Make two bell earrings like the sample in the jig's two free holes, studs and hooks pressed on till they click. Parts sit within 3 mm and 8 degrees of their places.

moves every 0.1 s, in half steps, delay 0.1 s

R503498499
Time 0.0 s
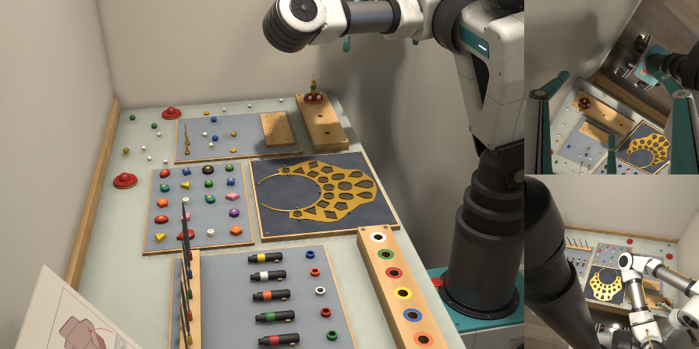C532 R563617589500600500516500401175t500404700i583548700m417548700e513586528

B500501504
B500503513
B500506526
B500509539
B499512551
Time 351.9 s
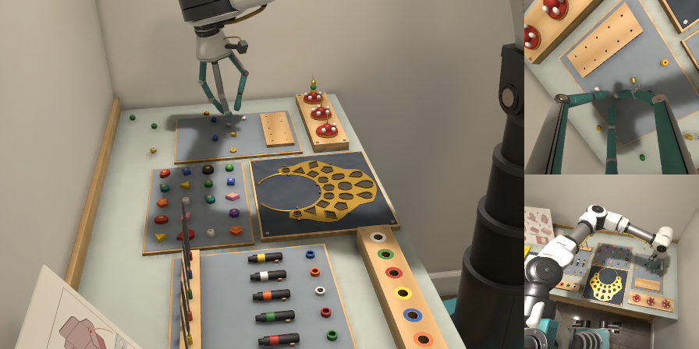C532 R475652570516598509414518452026t500482700i517510699m482510700e480556476

R511492494494500510500
R515490491491498518500
R519490490488498523500
R516498492488498523500
R513510495491498518500
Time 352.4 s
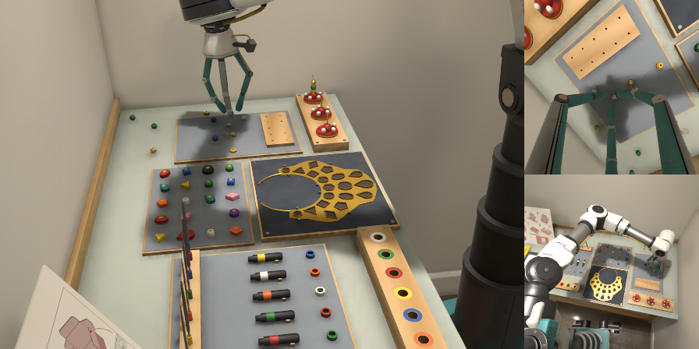C532 R477651568503600502413504450026t500482700i517510699m482510700e480556477

R508516497
hold
R502504496499500502500
hold
R503498499
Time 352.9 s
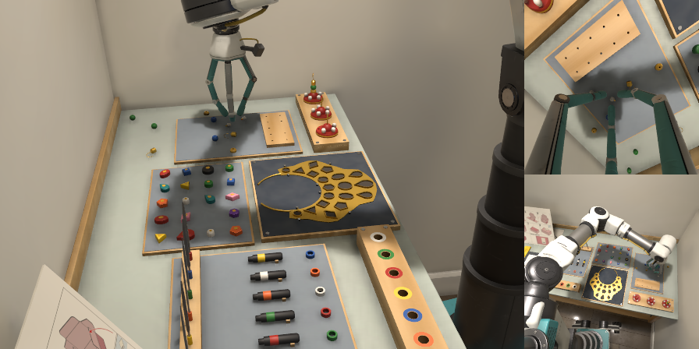C532 R477653568500600500414500450026t500482700i517510699m482510700e480557478

hold
Ri498499500m502499500
hold
Ri499499500
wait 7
R499504502
R497512507
R494522510e508524518
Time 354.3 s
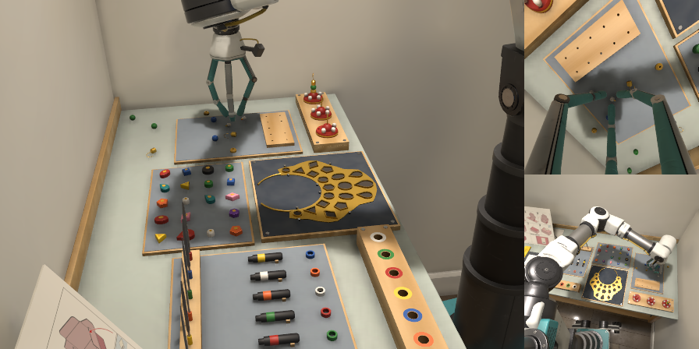C532 R477654568500600500414500450023t500482700i515509699m484509700e480558479

R495528513
R496526509
R498520504
R502512501
hold
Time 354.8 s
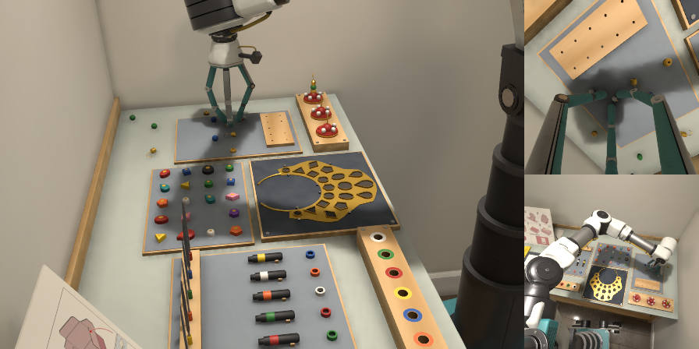C532 R475659570500600500414500450023t500482700i515509699m484509700e482561481

hold
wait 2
Rt500502501i498499501m502499501
hold
Rt500502501i498499501m503498500
Rt500504500i497498500m504498500
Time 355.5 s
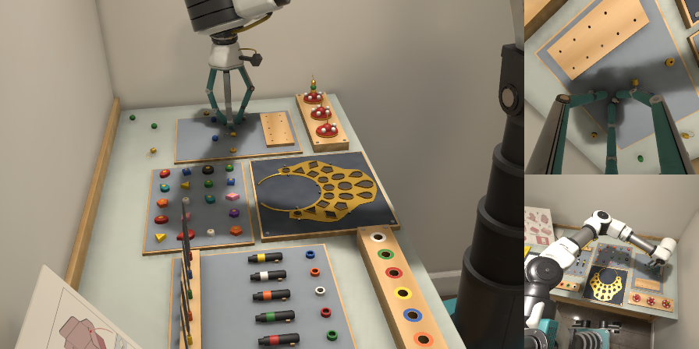C532 R475660570500600500414500450019t500484701i514508700m486508701e482561481

Rt500505499i496498499m504498499
Rt500505499i496498499m504498499
Rt500504499i496498499m504498499
hold
Ri497498500m504498499
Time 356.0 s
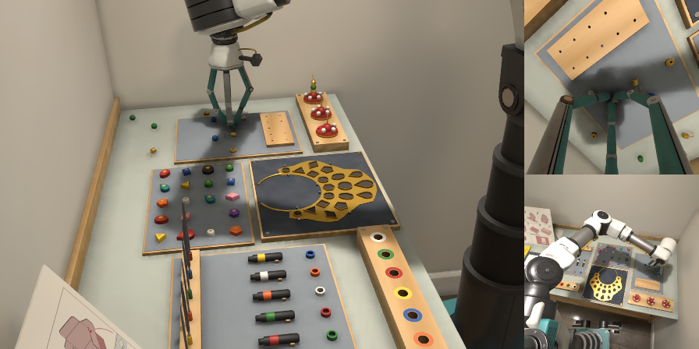C532 R475660570500600500414500450008t500491699i510505700m490505700e482561481

Ri497499500m505499499
Ri496499500m505499499
Ri494499499m505500499
Ri493500498m506500498
hold
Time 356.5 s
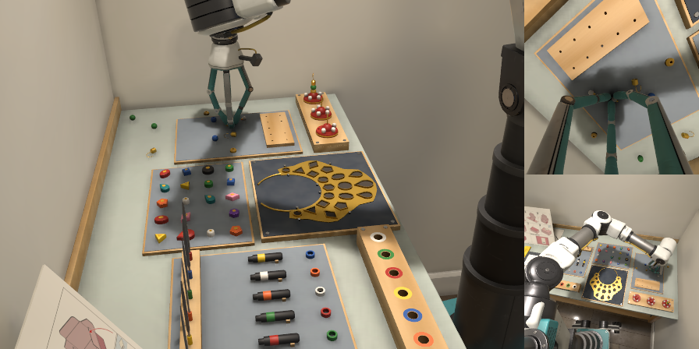C532 R475660570500600500414500450007t500491699i510505701m491505700e482561481

R503488499
R503468497500502496500
R516454493496508488500
R535450484495516474500
R556462475494524463500
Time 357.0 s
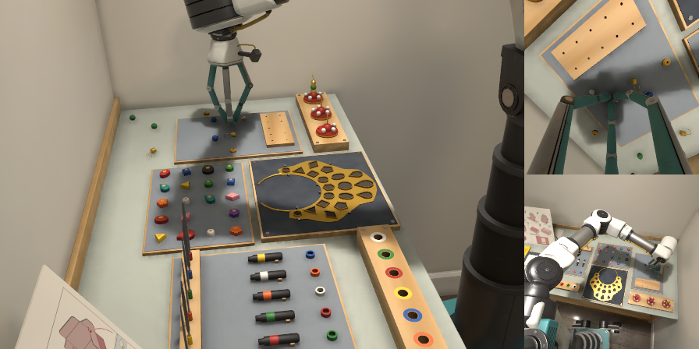C532 R477655570504600499413503452007t500491699i509505701m491505700e481559481

R563472472496530453500
R564480470496532446500
R563486472499532444500
R561490473502532442500
R560492475505532441500
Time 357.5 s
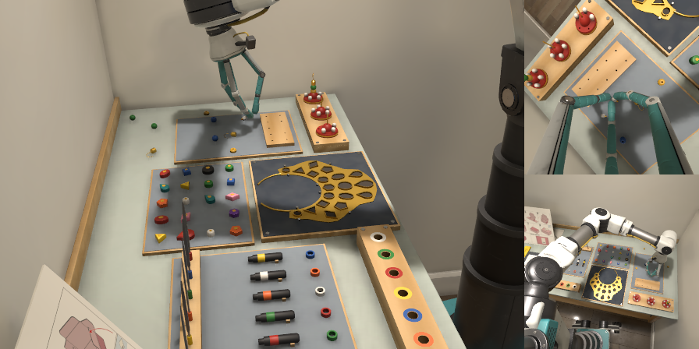C532 R492650563539592492411536472007t500491699i509505701m491505700e481558481

R558496474506530442500
R560498475507528440500
R561498473509526441500
R563500472512526440500e526550532
R566500471513522441500
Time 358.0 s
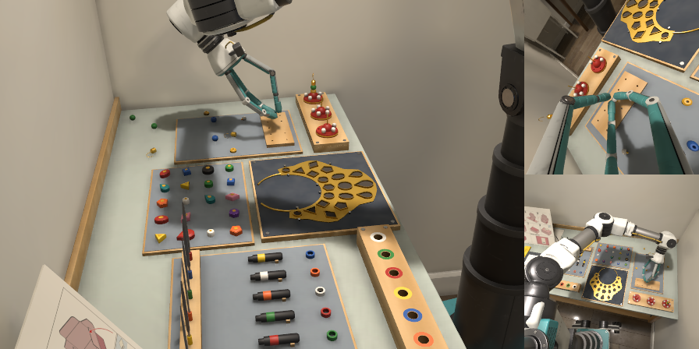C532 R505649558568572486427567489007t500491699i509505701m491505700e484565487

R570502472515520441500
R570506472515516448500
R569508474514514456500e523538522
R564512476510510465500e519526516
R557514482506506479500
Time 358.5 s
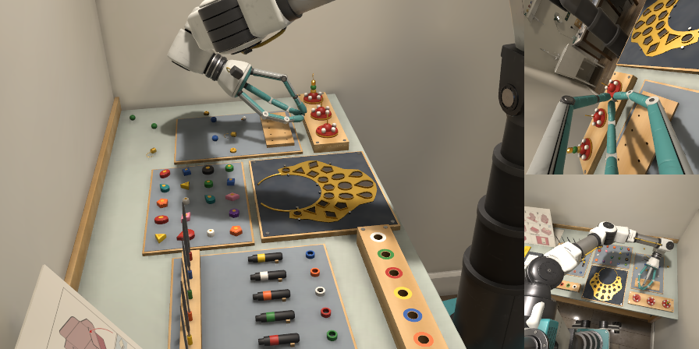C532 R521648552589542481458591506007t500491699i509505701m491505700e488573491

R544514488503502488500
hold
hold
hold
hold
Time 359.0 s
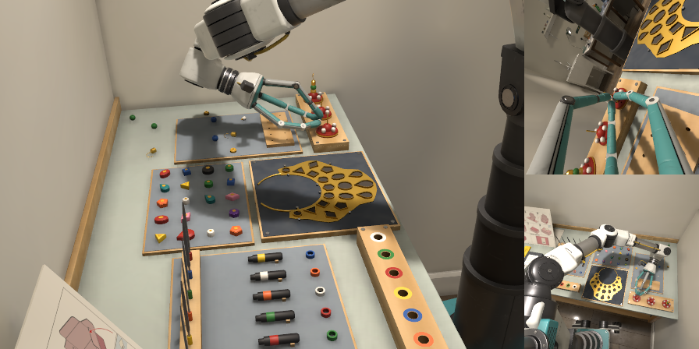C532 R526650551591537481463593507007t500491699i509505701m491505700e489575491

hold
R505502498
R506506500
R506510500
R504510500
R503508497
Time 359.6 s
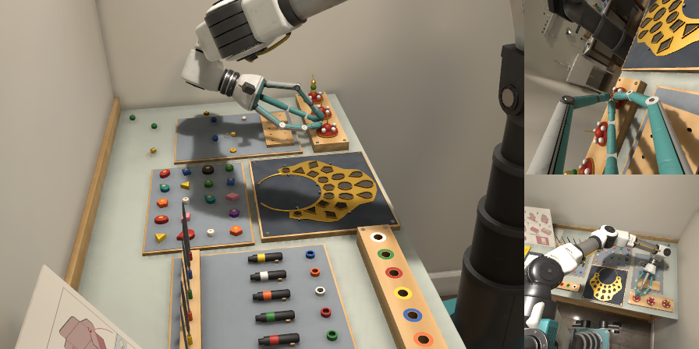C532 R527652551591537481463593507007t500491699i509505701m491505700e490576492

R503506497502500501500
hold
R505502498
hold
R503500499
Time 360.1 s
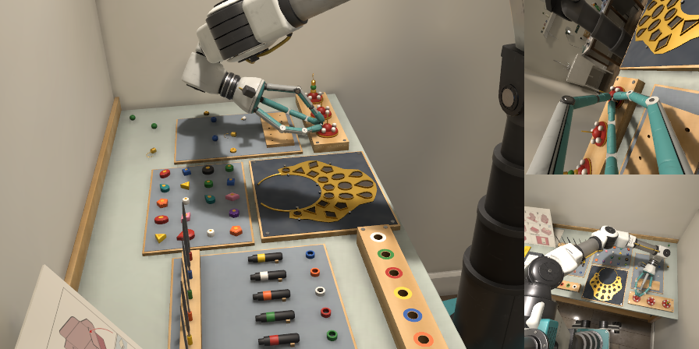C532 R527653551591537481463593508007t500491699i509505701m491505700e490576492

hold
R503498499
hold
hold
hold
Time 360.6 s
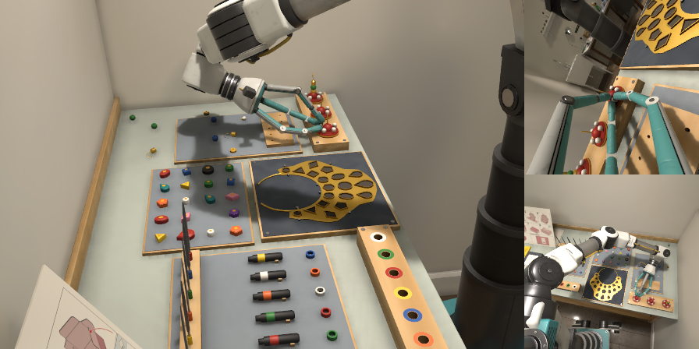C532 R527654551591538481463593508007t500491699i509505701m491505700e490576492

Ri497500499m503500499
Ri500500501m500500501
R503496499t500499500i501500500m499500500
R501494498t500498500i501501500m499501500
R498490499t500497500i502501499m498501499
R491488501t500497500i502502500m498502500
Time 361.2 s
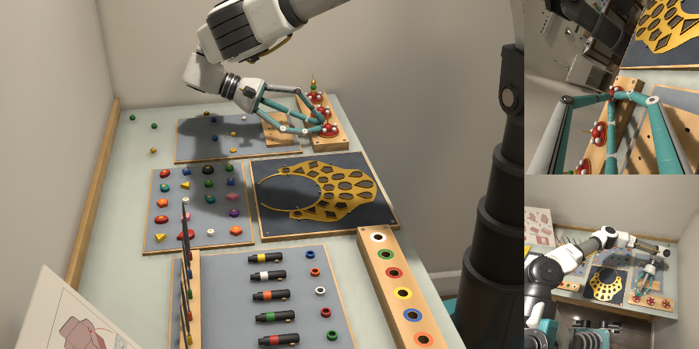C532 R527653551591538481463593508010t500490699i511506701m490506700e490576492

R483486504t500494500i505503499m495503499
R477486504i504502499m496502500
R481490503i502501499
Rt500499500
hold
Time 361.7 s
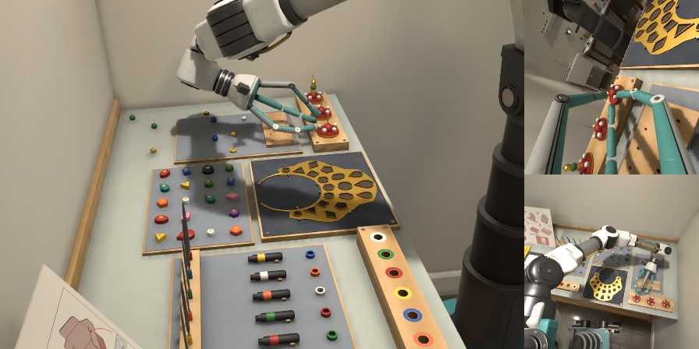C532 R523651552591538481463593508022t500483699i515509700m485508700e490576494

hold
hold
R498488499501500507500t500494500i504503500m495503500
R496480500504502512500t500489500i509505500m491506500
R501474498508502527500t500485500i513507500m487508500
R513476495513502538500t500486500i513507500m488507500
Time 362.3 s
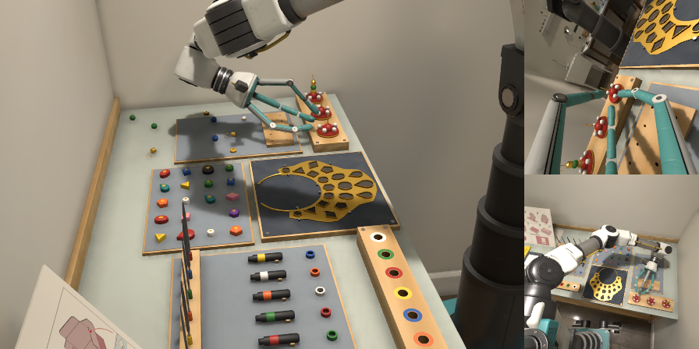C532 R522650552588543481458590510044t500471699i524514700m476514700e488572491

R525476491516504550500
R531478489519504555500
R532478491520506558500
R533480492520506558500
R533482492518506557500
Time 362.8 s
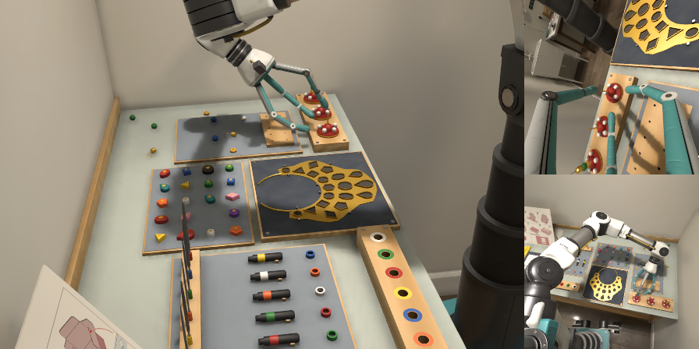C532 R525648551565575485428566521062t500463699i532518700m468518700e480559476

R533484492518506557500
R534484490517506559500
R536486491517508559500
R536486491515508558500e501508492
R537488494516508556500e504518506
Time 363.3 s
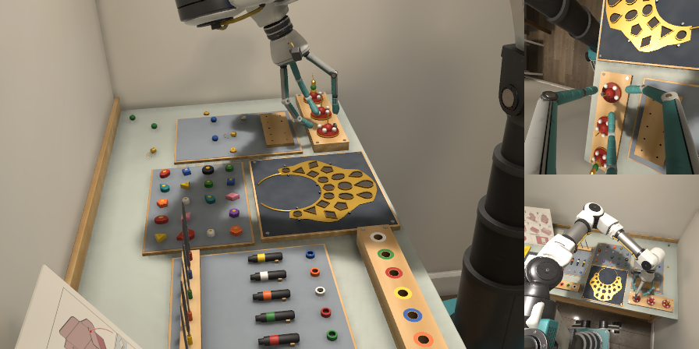C532 R528647550533594492411533530062t500463699i532518700m468518700e479554471

R535492495514506549500
R530498495513504542500
R520508498508502529500
R514520497505502519500
R505518498
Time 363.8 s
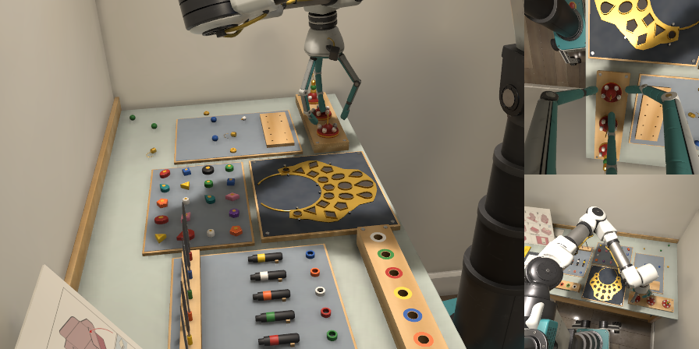C532 R532648549502600500406501535062t500463699i532518700m468518700e481560475

R503512497
hold
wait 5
R500498500
hold
hold
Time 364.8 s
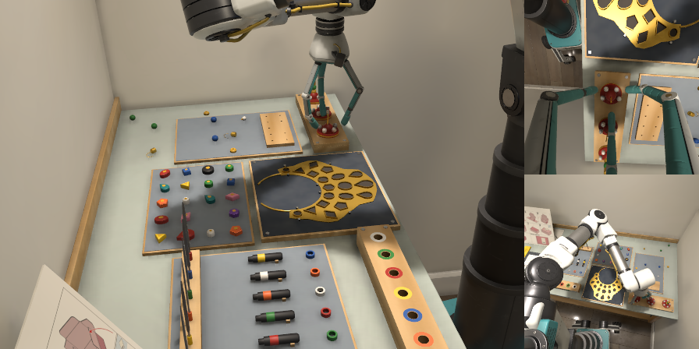C532 R532650549500600500407500536062t500463699i532518700m468518700e481561475

hold
R503504499
R503514499
R504524500
R504528502
R504526500
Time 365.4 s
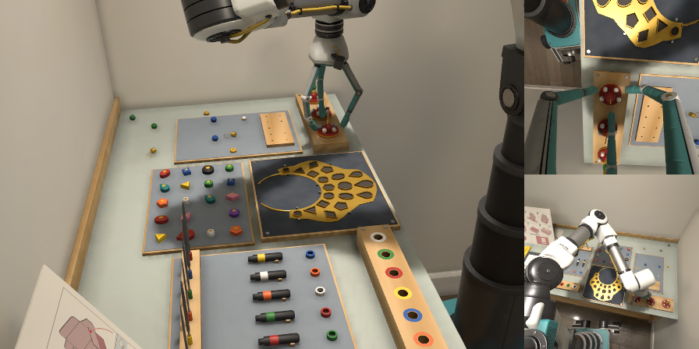C532 R532653550500600500406500535062t500463699i532518700m468518700e481562476

R503520499
R503512499
hold
hold
hold
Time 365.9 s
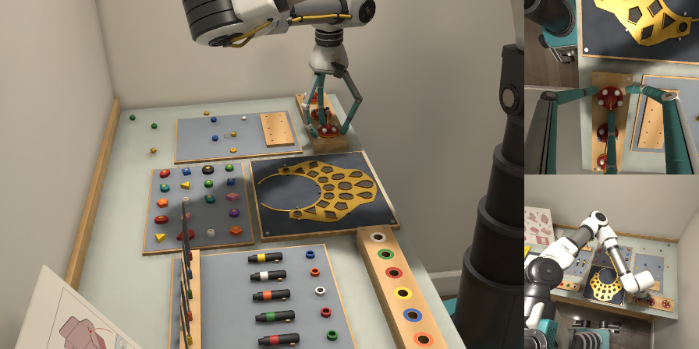C532 R532656550500600500407500536062t500463699i532518700m468518700e482564476

Rt500503500i497499500m503498500
Rt500505500i495498500m505497500
Rt500505500i495498500m505497500
Rt500505500i496497500m505497500
Rt500505500i496497500m505497500
Rt500505500i496497500m505497500
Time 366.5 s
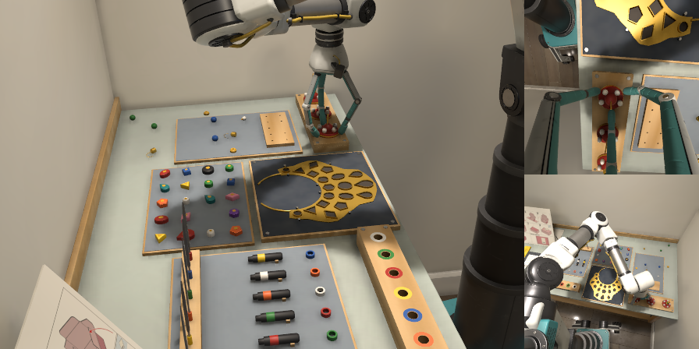C532 R532656550500600500407500536046t500470700i526515700m475514700e482564476

Rt500499500i499500500m501500500
Rt500504499i494497498m506496498
Rt500509498i489494497m512493496
Rt500513497i486491496m515491495
hold
Rt500511497
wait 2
R503498499500482500500
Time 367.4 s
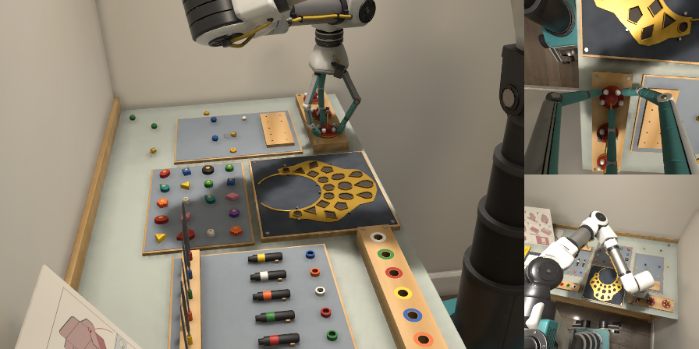C532 R532656550500600500407500536043t500472699i525515699m477514699e482563476

R503498499500460500500
R503498499500428500500
R503498499500404500500
R503498499500386500500e504512491
R503498499500380500500
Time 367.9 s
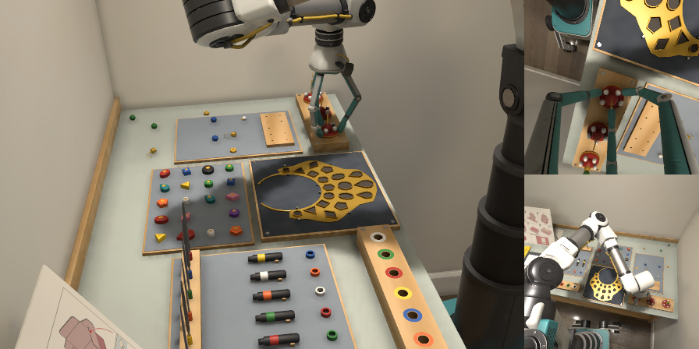C532 R532656550500600500401500488043t500472699i524515699m477514699e482565476

R503498499500386500500
R503498499500400500500
R503498499500420500500
R503498499500442500500
R501498498500464500500
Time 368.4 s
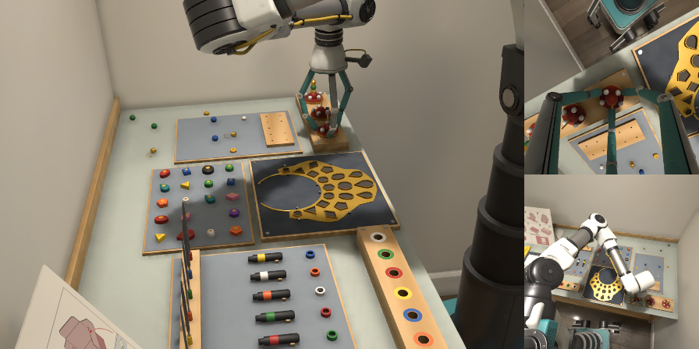C532 R532656550500600500427500431043t500472699i524515699m477514699e483567475

Ri487490496
hold
R503498499
hold
hold
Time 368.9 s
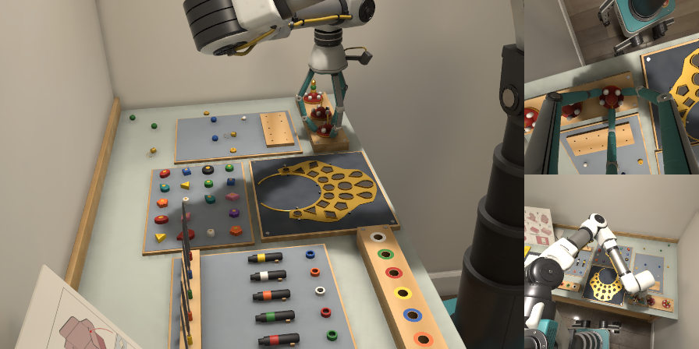C532 R532656550500600500435500424046t500471699i526515700m476514700e483567475

Rt500505499i493495498m506496498
Rt500501500i500500501m500500501
Rt500499500i501500500m499500500
Rt500499500i501501500m499501500
Rt500498499i502501499m499501499
Rt500498500i502501500m498501500
Rt500498500i502501500m498501500
Rm497501500
R503494499m497501500
R503488499t500499501
R503476499
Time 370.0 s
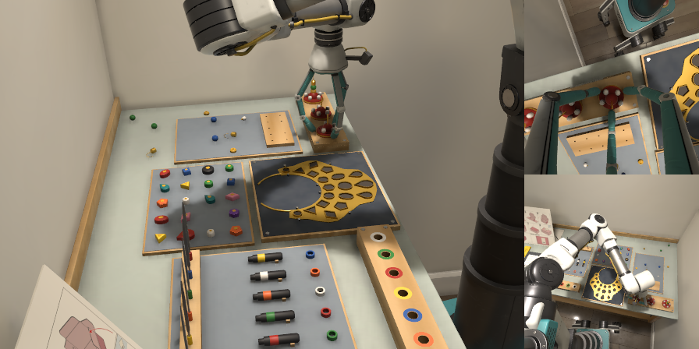C532 R532656550500600500435500424053t500467699i529516699m472516699e483567475

R503462499
R503452499
R502448501
R503452499
R503462499
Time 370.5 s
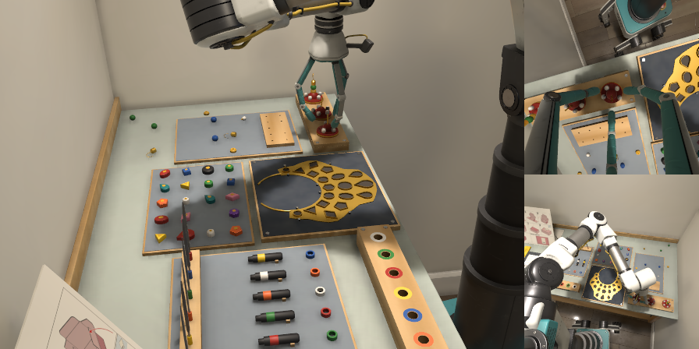C532 R532647550500600500435500424054t500467700i529516699m472516699e481563475

R503472499
hold
hold
hold
hold
R495482502499508502500
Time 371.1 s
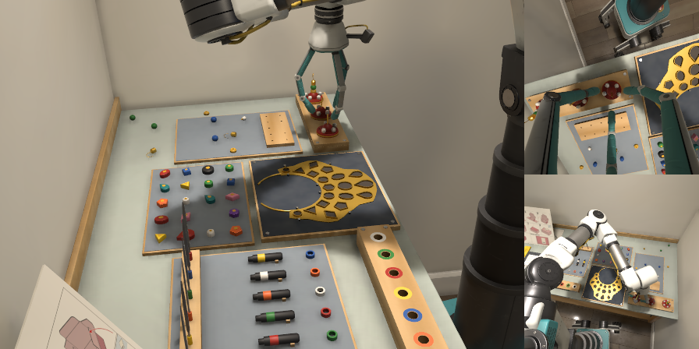C532 R532644550500600500435500424054t500467700i529516699m472516699e481562475

R484470508499520502500
R460466523502542501500
R438476535500564500500
R422488542500584500500
R418498547500596500500e496486498
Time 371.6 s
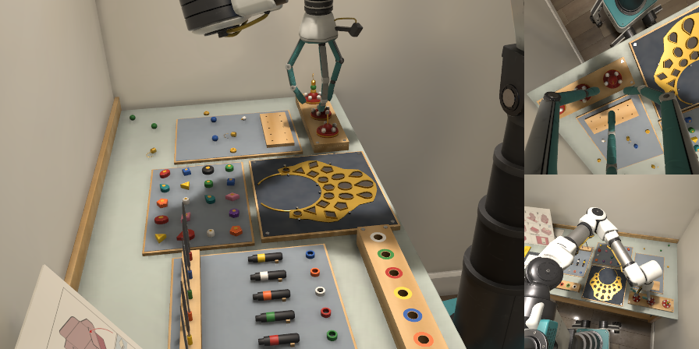C532 R523640555500600500415500447054t500467700i529516699m472516699e480558475

R418502547500604500500e499494502
R419504545500608500500
R422506544500612500500
R422508544502612501500
R422508544502612501500
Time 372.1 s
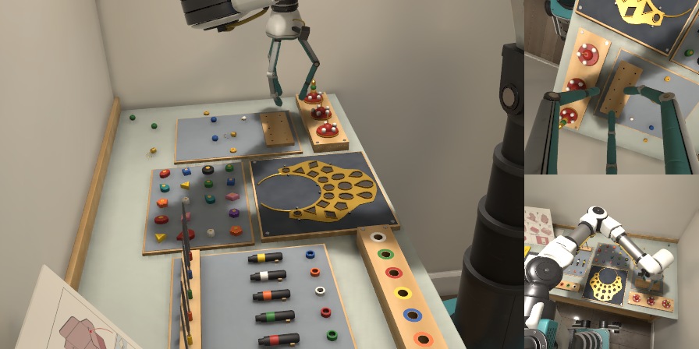C532 R504641565500600500404500527054t500467700i529516699m471516699e480557477

R419508545502610501500e505512519
R420512543500608500500e508522523
R422516544500600500500e510524528
R427522541502586501500
R436528534502570501500
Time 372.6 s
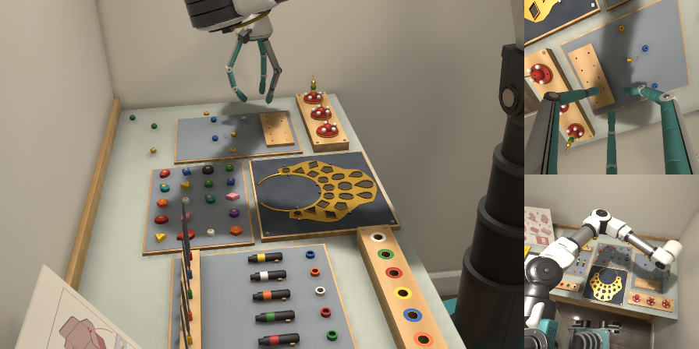C532 R488645574501600500443501582054t500467700i529516699m471516699e482560483

R458536524501548503500
R478538511501530503500
R494528504
hold
R503504499
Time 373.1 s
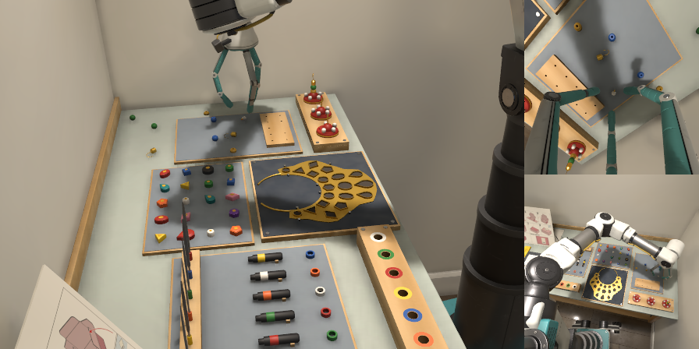C532 R483651576500600500459500591054t500467700i529516699m471516699e483562486

hold
hold
hold
R504496500500482500500t500506500i495497500m505497500
R504494500500462500500t500512500i490494500m509495500
R506494500500432500500t500513500i490494500m510494500
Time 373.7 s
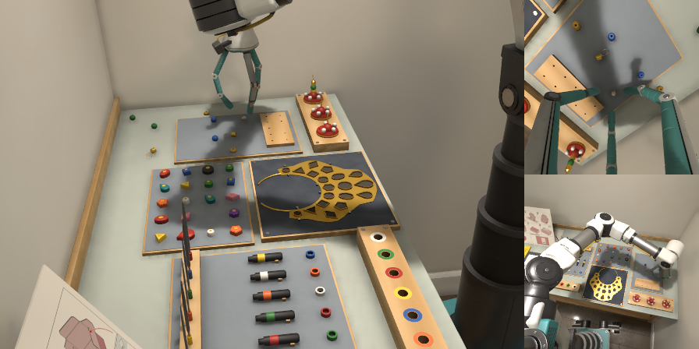C532 R484651577500600500455500589046t500471700i526515699m474515699e483562486

R507492499500408500500t500502500i499499500m501499500e503510499
R509494499500388500500t500511497i487492496m513492496e503512497
R509494499500376500500t500504500i498499500m502499500e503512497
R509496499499370502500i498499501m502499501e504514500
R506496500499368502500t500508497i489494497m510494497e504514500
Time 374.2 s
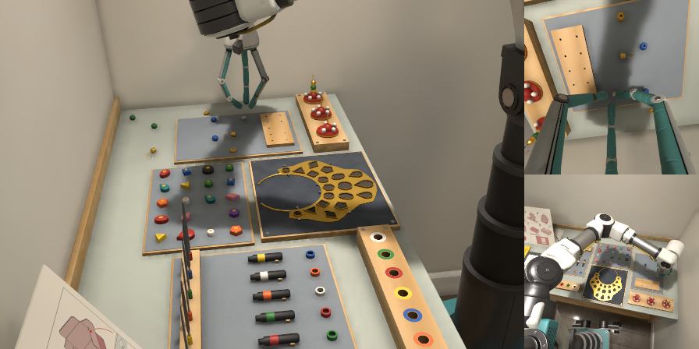C532 R485651577500600500408500540020t500484699i514508698m486508698e483564486

R504500500500370500500t500499500i500500501m500500501
R503500499500374500500i503502501
R501502498500386500500
R503502499500402500500e505514498
R503508499499428502500
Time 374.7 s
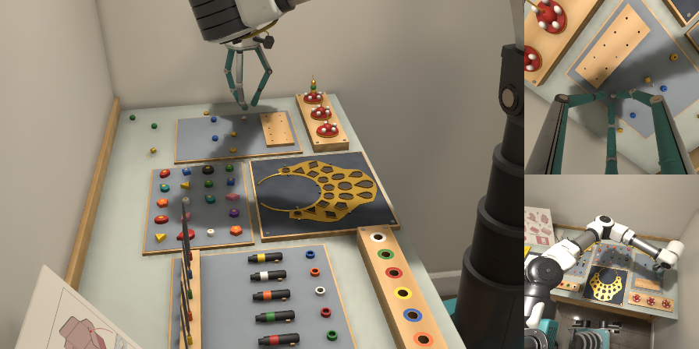C532 R485651577500600500411500455021t500483699i515508699m485508700e484566486

R503512497499450502500
hold
R503504499500488500500
hold
R503498499
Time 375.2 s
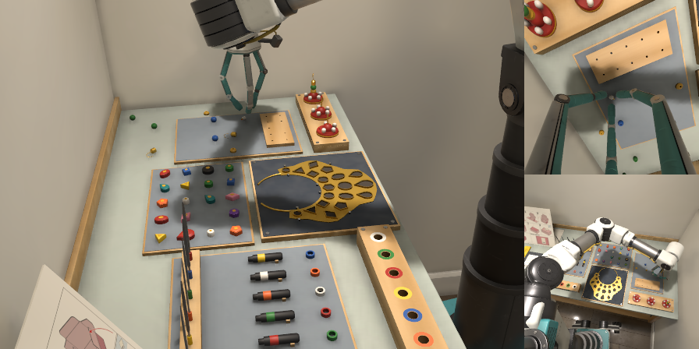C532 R485653577500600499427500432022t500483699i515508699m485509700e485568486

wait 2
R501504503
R498512506
R498522510
R496526509
R500526506
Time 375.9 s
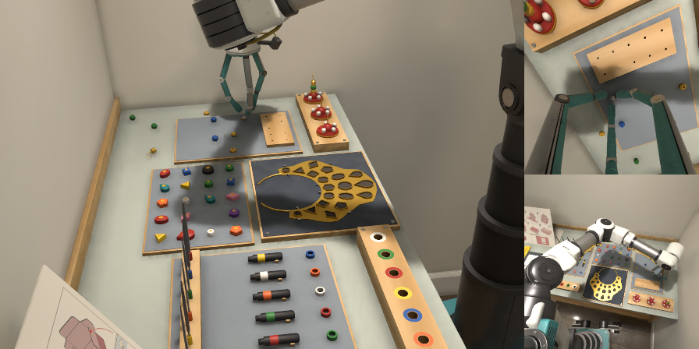C532 R485656578500600499427500432022t500483699i515508699m485509700e486570488

R501522503
R502512501502500501500
hold
hold
hold
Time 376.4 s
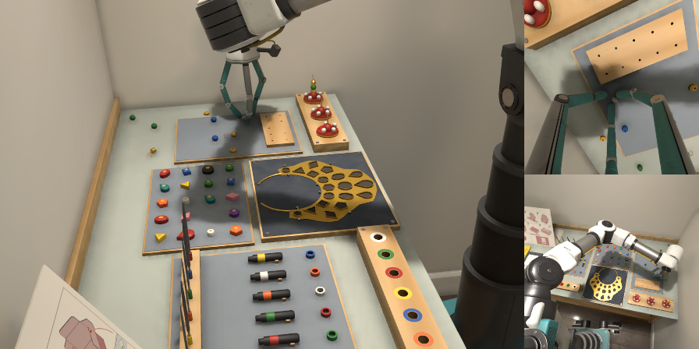C532 R484659579500600500427500432022t500483699i515508699m485509700e486571488

Rt500502501i498499501m502499501
hold
Rt500502500m503498500
Rt500504500i497498500m504498500
Ri496498499m504498499
Rt500504499m504498499
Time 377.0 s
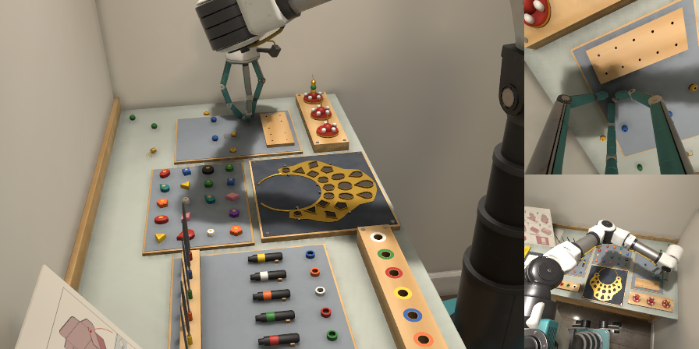C532 R484659579500600500427500432012t500488700i511506700m490506700e486571488

Rt500504499i497498499
Ri497498500m503498500
Ri497499500m504498499
Ri497500500m505498499
Ri495500499m505499498
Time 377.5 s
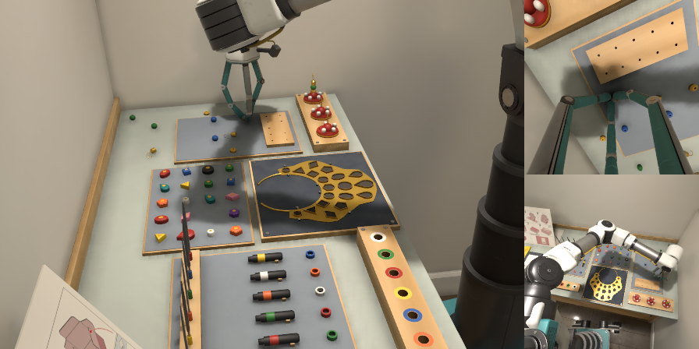C532 R484659579500600500427500432007t500492699i510505700m491504700e486571488

Ri494500499m506500498
Ri493500498
Rm506501498
R503488497499500497500
R504468495500504496500
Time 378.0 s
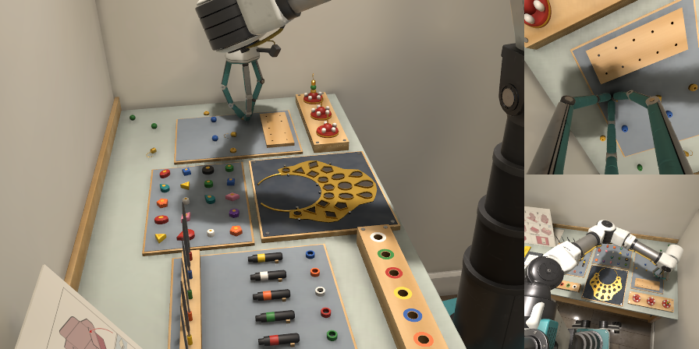C532 R484659579500600500427500432006t500492699i509506700m492505700e486571488

R513454488499510487500
R527452476497522475500
R542462465494532461500
R547472459496538453500e494490489
R550480458498542447500e499500493
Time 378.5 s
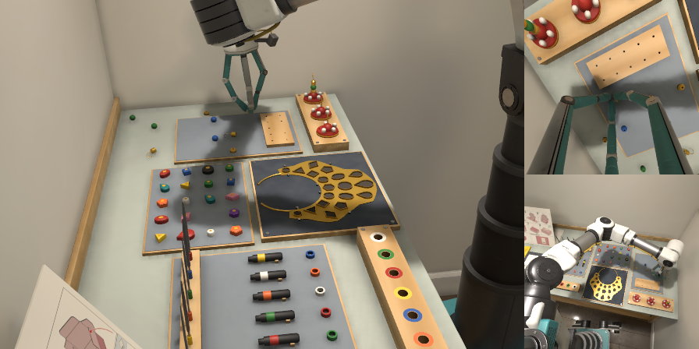C532 R490652574518598496419513443007t500492699i509506700m492505700e484566486

R550486458501542444500
R547490459505542441500
R546494461507542440500e503500514
R546494462512540440500
R546496462513538441500
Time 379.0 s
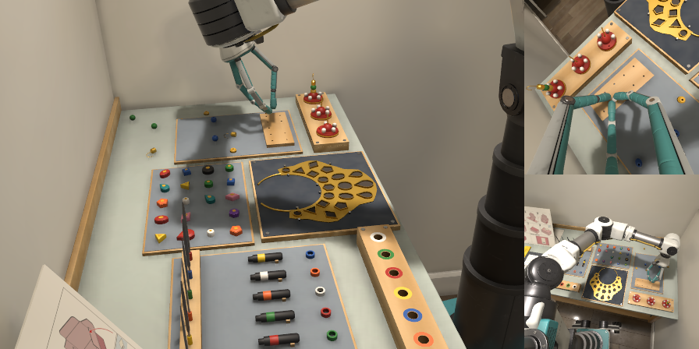C532 R501650566550586489417544467007t500492699i509506700m492505700e484567486

R546498461516534440500e513518527
R549500460519532438500e517524528
R552502458521530439500e518524529
R556502458522526440500e519526527
R558504459522522446500
